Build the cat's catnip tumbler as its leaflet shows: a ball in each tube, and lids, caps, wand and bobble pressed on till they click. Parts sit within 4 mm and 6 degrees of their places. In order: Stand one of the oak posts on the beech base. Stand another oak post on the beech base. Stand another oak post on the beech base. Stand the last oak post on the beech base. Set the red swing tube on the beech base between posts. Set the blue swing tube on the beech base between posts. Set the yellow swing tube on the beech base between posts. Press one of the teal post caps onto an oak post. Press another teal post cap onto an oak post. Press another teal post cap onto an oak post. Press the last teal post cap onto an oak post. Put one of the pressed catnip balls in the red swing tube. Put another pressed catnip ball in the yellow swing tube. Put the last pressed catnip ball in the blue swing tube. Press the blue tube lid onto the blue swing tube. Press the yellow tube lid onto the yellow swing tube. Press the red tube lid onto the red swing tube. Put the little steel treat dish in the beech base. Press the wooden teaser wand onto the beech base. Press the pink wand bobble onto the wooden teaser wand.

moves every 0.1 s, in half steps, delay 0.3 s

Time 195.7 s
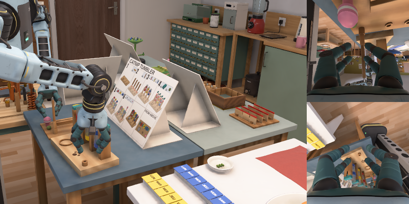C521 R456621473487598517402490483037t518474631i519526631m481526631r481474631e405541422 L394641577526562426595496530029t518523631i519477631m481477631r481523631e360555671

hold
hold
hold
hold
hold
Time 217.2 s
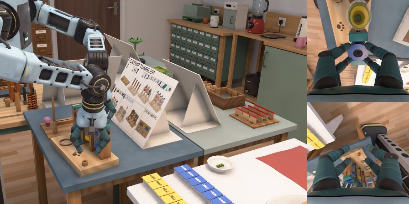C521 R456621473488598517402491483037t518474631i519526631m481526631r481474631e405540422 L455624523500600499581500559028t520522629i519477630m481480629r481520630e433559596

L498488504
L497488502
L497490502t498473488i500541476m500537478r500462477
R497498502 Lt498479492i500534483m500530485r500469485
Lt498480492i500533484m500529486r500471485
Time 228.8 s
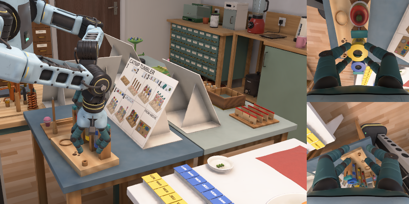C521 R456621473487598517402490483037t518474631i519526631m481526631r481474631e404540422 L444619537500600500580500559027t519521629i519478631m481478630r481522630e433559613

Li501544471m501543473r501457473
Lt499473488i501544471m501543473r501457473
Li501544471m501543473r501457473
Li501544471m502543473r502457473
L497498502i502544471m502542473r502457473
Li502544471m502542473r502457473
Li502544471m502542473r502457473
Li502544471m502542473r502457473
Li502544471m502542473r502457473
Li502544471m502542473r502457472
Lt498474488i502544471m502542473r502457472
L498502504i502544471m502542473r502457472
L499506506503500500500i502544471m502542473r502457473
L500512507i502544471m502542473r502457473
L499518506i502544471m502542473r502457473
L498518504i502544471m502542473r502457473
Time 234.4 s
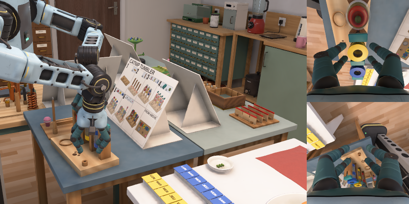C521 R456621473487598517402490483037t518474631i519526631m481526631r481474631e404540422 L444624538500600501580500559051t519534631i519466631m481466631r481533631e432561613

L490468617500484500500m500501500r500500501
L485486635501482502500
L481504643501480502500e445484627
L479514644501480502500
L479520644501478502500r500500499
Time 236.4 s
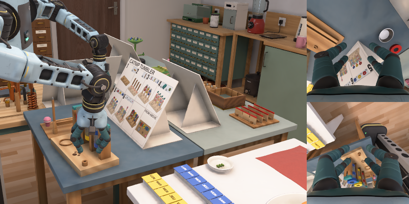C521 R456621473487598517402490483037t518474631i519526631m481526631r481474631e404541422 L438632637500600499538501593050t519533631i519467631m481467631r481533631e377547672

L579536609502482499500
L596536591502482499500
L603540567503486498500
L598544546503488498500
L577544526
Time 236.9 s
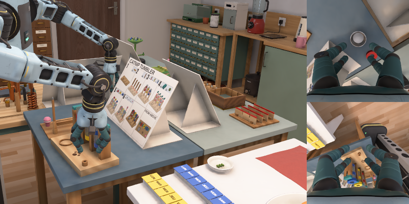C521 R456621473488598517402490483037t518474631i519526631m481526631r481474631e404541422 L448640664499600499523501597050t519533631i519467631m481467631r481533631e381549671

L551540513
L527528503
hold
hold
hold
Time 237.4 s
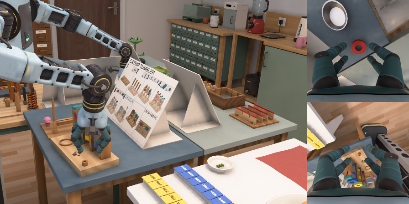C521 R456621473488598517402490483037t518474631i519526631m481526631r481474631e404541422 L466650674499600499515501599050t519533631i519467631m481467631r481533631e399557663

hold
hold
hold
hold
hold
L499498498
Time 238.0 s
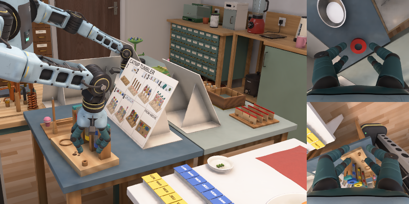C521 R456621473487598517402490483037t518474631i519526631m481526631r481474631e404541422 L467651674500600500515500599050t519533631i519467631m481467631r481533631e401559661

hold
hold
L500520500
L498540501
L498550501
L500544500
L499528498
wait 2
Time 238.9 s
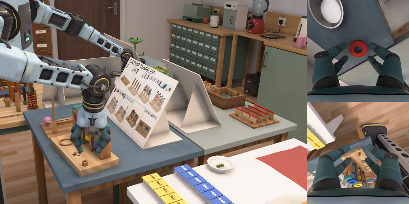C521 R456621473488598517402490483037t518474631i519526631m481526631r481474631e404541422 L467657674500600500515500599050t519533631i519467631m481467631r481533631e403562659

L497500500t500494500i500506500m500506500r500494500
Lt500488500i500512500m500512500r500488500
Lt500488500i500512500m500512500
Lt500489500i500512500m500512500r500488500
Lt500499500i500501500m500502500r500499500
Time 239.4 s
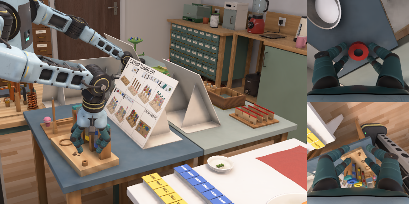C521 R456621473488598517402490483037t518474631i519526631m481526631r481474631e404541422 L468660674500600500515500599045t519530631i519469631m481469631r481531631e405564657

Lt500487495i500520493m500521492r500481493
Lt500475488i500537481m500538480r500464482
Lt500467482i500546470m500547469r500454471
Lt499469483r500456472
Lt498471485
L497496500i500543472
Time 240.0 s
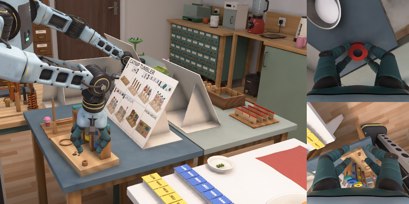C521 R456621473487598517402490483037t518474631i519526631m481526631r481474631e404541422 L468660674500600500515500599028t519521631i519477631m481477631r481523631e405564657

L497470500500502500500
L493438497500504500500
L485404489500508500500
L474384477500512500500
L460378460500514500500
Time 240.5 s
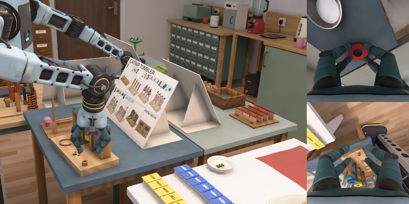C521 R456621473487598517402490483037t518474631i519526631m481526631r481474631e404541422 L467658674500600500516500599025t520519630i519479630m481479631r481521630e404563657

L448382446498518501500
L436394433498518501500
L428404421498520501500
L424418412498522501500
L422428403498522501500
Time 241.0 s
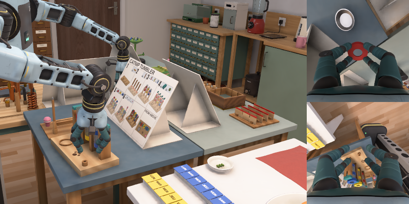C521 R456621473487598517402490483037t518474631i519526631m481526631r481474631e404541422 L462637669501600501524499597025t520519630i519479630m481479631r481521630e391551668

L421440394498522504500
L422448389498524504500
L426456384498524504500
L431462380498524501500
L439470374498524501500
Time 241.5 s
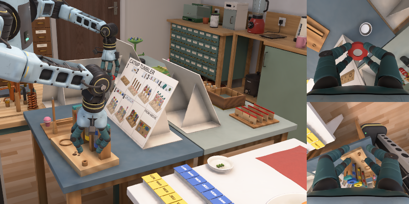C521 R456621473487598517402490483037t518474631i519526631m481526631r481474631e404541422 L447620651501600501538499593025t520519630i519478630m481479631r481521630e377544673

L445476370498526501500e538504495
L452482365497526502500e564506490
L460486362497524502500e587514481
L468490361498524501500
L476494358498524501500
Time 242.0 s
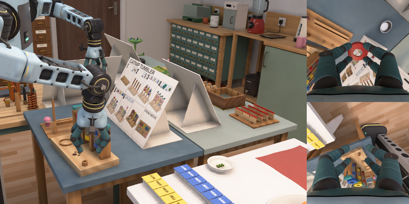C521 R456621473487598517402490483037t518474631i519526631m481526631r481474631e405541422 L434612626501600501553499585025t520519630i519478630m481479631r481521630e376543673

L486498358498524501500
L492502356498522501500
L502506357498522501500
L507508356497520500500e624528388
L513512359497520500500t498472486i501543472m501544470r501458472
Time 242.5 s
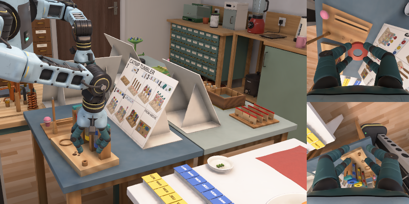C521 R456621473487598517402490483037t518474631i519526631m481526631r481474631e405541422 L428611597500600501567499574025t520519630i519478630m481479631r481521630e397548666

L516516362497518500500i501543472m501544470r501458472
L519522374497516500500i501543472m501544470r501458472
L519526391499512498500i501543472m501544470r501458473
L515528424499508498500i501543472m501544470r501458473
L507530454i501543472m501544470r502458473
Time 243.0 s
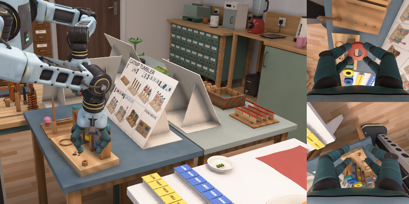C521 R456621473487598517402490483037t518474631i519526631m481526631r481474631e404541422 L431613568499600501577500564025t520519630i519478630m481479631r481521630e423554643

L502522479i502543472m502544470r502458473
Li502543472m502544470r502458473
Li502543472m502544470r502458473
Li502543472m502544470r502458473
L498500501499502498500i502543472m502544470r502458473
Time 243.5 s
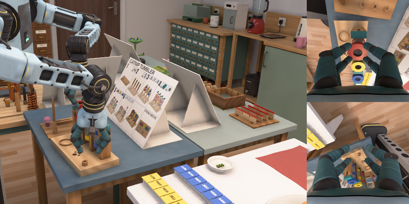C521 R456621473487598517402490483037t518474631i519526631m481526631r481474631e404541422 L433618552499600501580500560025t520519630i519478630m481479631r481521630e430558628

Lt498473487i502543472m502544470r502458473
Li502543472m502544470r502458473
Li502543472m502544470r502458473
Li502543472m502544470r502458473
Li502543472m502544470r502458473
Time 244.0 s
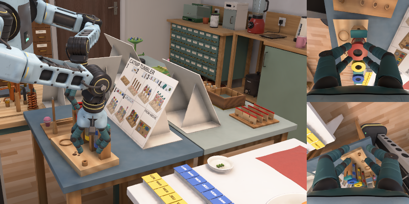C521 R456621473487598517402490483037t518474631i519526631m481526631r481474631e404541422 L434619552500600500581500559025t520519630i519478630m481479631r481521630e430559628

Li502543471m502544469r502458472
Li502543471m502544469r502458472
Li502543472m502544470r502458473
Li502543472m502544470r502458473
Li502543472m502544470r502458473
Li502543472m502544470r502458473
L497500502i502543471m502544469r502458472
Li502543471m502544469r502458472
Li502543472m502544470r502458473
Li502543472m502544470r502458473
Li502543471m502544469r502458472
Li502543471m502544469r503458472
Li503543471m502544469r503458472
L496500505i503543471m503544469r503458472
L499500508i503543471m503544469r503458472
L497506510500500503500t497473487i503543471m503544469r503458472
L497512507i503543471m503544469r503458472
L498516504i503543471m503544469r503458472
L498516501i503543471m503544469r503458472
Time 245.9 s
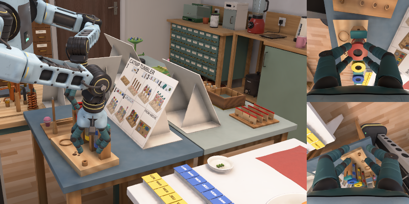C521 R456621473487598517402490483037t518474631i519526631m481526631r481474631e404541422 L434619552500600500581500559025t520520630i519479630m481479631r481521630e429559628

L498516501i503543471m503544469r503458472
L498516501i503543471m503544469r503458472
L497516502i503543471m503544469r503458472
L497518502i503543471m503544469r503458472
L497520502i503543471m503544469r503458472
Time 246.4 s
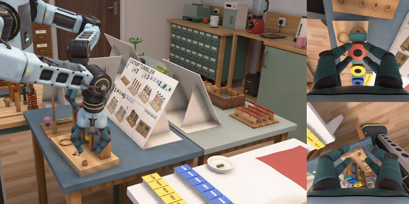C521 R456621473487598517402490483037t518474631i519526631m481526631r481474631e404541422 L434622553499600500581501559025t519520630i519479630m481479631r481521630e429560629

Lt499471484i500543472m500544471r500458473
hold
hold
L498518504500498500500
hold
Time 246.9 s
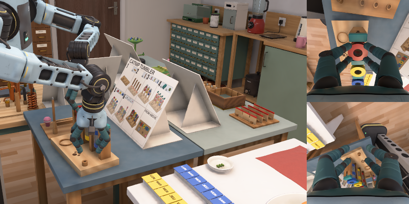C521 R456621473488598517402491483037t518474631i519526631m481526631r481474631e405541422 L434623553500600500581500559025t519520630i519479630m481479630r481521630e429560629

hold
hold
L498510504
L498502504
L500494503
